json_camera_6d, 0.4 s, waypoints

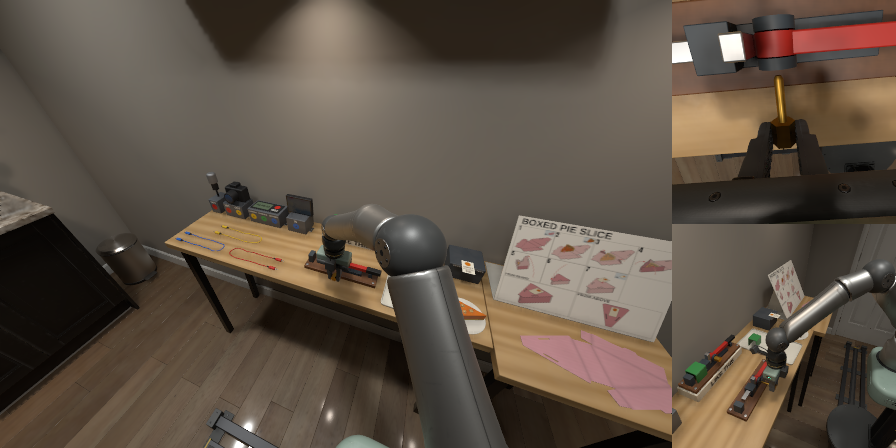R -6 189 809, 0 80 60, 94 21 -28, 21. Camera 688, 0 -80 -60
{"arm": {"position": [-0.006, 0.189, 0.809], "rotation": [0.350, -0.564, 0.748, 0.937, 0.210, -0.280], "gripper": 0.021}}

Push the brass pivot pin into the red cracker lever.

{"arm": {"position": [-0.002, 0.184, 0.815], "rotation": [0.350, -0.564, 0.748, 0.937, 0.210, -0.279], "gripper": 0.009}}
